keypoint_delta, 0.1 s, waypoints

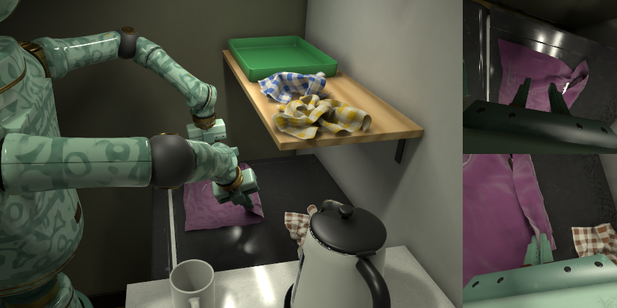R 38 640 869, 36 86 36, 92 -38 -1, 4. L -74 598 1048, 8 100 1, 98 -8 21, 36. Base. Camera 679, -1 48 87, 100 1 0

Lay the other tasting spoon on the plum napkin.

R499501498492502501507496500 L500500499 B500500500
